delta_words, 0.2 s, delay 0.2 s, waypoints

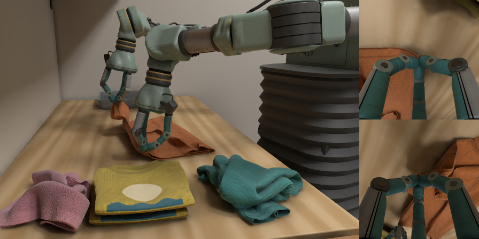R -195 189 1009, -21 97 -8, 95 23 22, 0, tips 0 -9 143, 7 2 141, -8 3 142. L -80 254 752, -20 98 -7, -54 -17 -83, 0, tips 0 9 143, 5 -5 141, -6 -3 141. Base. Camera 289, 0 24 97, 100 0 0

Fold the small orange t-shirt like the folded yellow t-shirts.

R right 1 down 2 tipleft 1 open 22t500522485i475487478m527486478 L right 1 down 1 tipleft 1 open 22t500478486i477515479m526515477 B500500500
